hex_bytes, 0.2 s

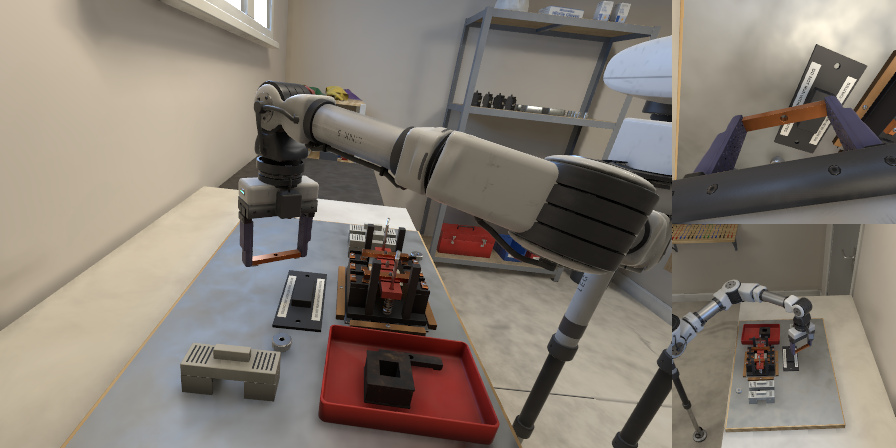R -70 263 499, -1 100 0, 85 1 53, 84. Base. Camera 364, 4 38 93, 99 -10 0

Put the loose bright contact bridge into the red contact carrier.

6F2A24786804813A25595800800800
